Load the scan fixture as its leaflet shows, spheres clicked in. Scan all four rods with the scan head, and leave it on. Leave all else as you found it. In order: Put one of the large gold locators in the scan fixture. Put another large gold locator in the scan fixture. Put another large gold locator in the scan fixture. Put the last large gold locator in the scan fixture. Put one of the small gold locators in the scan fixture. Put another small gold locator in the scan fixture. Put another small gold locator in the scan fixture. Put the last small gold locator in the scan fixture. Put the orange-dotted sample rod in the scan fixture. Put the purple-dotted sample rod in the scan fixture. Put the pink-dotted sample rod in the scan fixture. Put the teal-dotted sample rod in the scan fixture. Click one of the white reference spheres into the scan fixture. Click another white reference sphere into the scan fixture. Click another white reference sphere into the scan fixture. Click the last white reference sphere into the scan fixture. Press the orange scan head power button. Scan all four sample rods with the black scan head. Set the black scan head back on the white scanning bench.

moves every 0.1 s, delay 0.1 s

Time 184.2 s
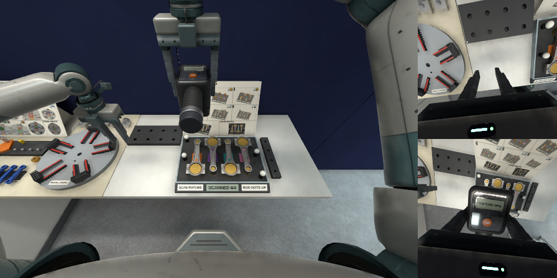C550 R489557343500600500600500502093e572500330 L406615345500600500600500500046e345552287 E500550

hold
hold
R501496498
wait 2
R513496498
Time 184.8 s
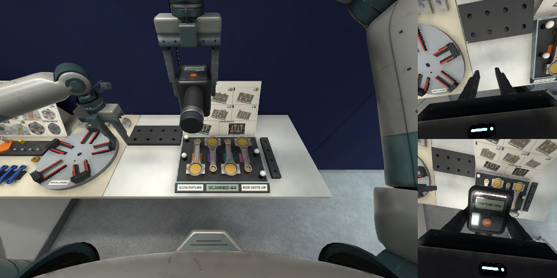C550 R489557343500600500600500502093e572500330 L406615345500600500600500500046e345552287 E500550

R527496498e524502497
R546496498e542504494
R560496498e554506490
R569496498e561508486
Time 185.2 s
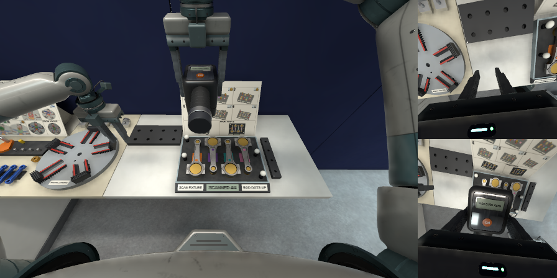C550 R493557343500600500600500502093e579500329 L406615345500600500600500500046e345552287 E500550

R573497498e563510483
R574496498e564512480
R574496498e563514477
R574496498e561515474
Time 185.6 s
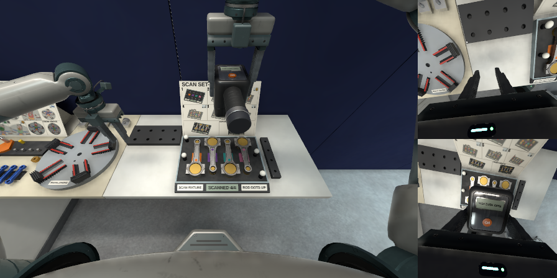C550 R517557343500600500600500502093e599503324 L406615345500600500600500500046e344552287 E500550

R575497498e559517471
R575498500e557518469
R574501502e553521469
R570509511e546525473
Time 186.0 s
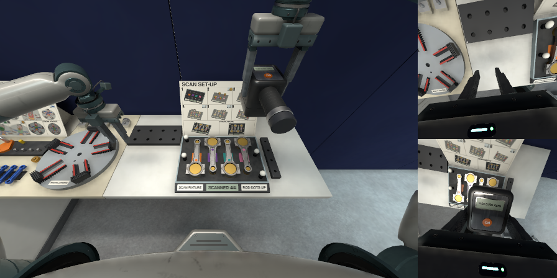C550 R541557343500600500600500502093e619508315 L406615345500600500600500500046e344552287 E500550

R564519520e538529479
R555529530e528530487
R546536538e518530495
R539541542e511529501
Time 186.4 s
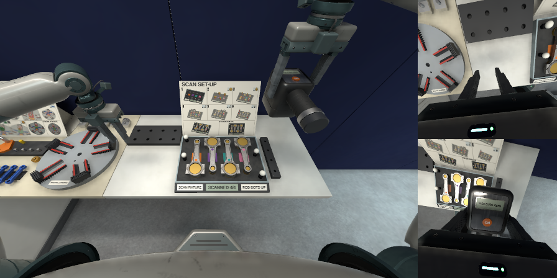C550 R559562347500600500600500502093e632517307 L406615345500600500600500500046e344552287 E500550

R535543545e506528505
R534544545e503527507
R533544546500500500500e499524509
R533544546
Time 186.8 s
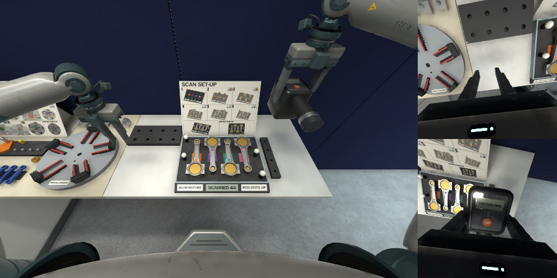C550 R573577363500600500600500502093e636526307 L406615345500600500600500500046e344552287 E500550

R532544546
R532544546
R532544546
R532545546
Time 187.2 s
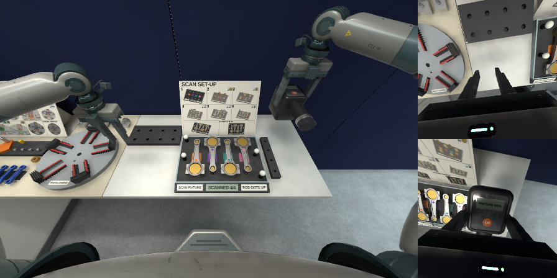C550 R584592377499600499600501502093e635534310 L406615345500600500600500500046e344552286 E500550

R532545546
R531545546
R531545545
R528548540
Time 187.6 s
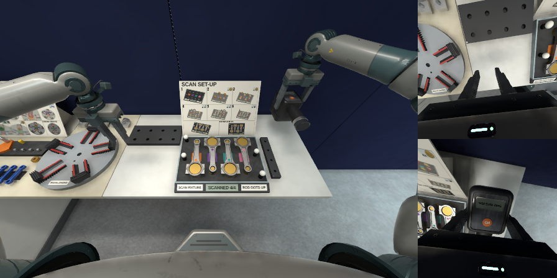C550 R594608392499600499600501502093e631542315 L406615345500600500600500500046e344552286 E500550

R523552534
R515553522
R507550512e483524513
R502540504
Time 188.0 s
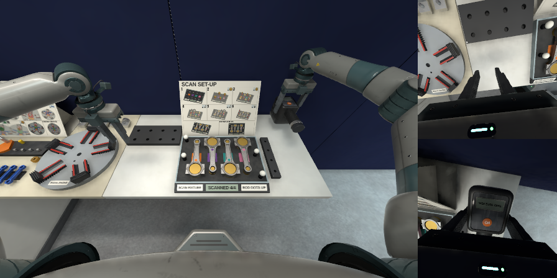C550 R603625404499600499600501502093e624551321 L406615345500600500600500500046e344552286 E500550

R499530500
R498519499
R499513499
R499506499
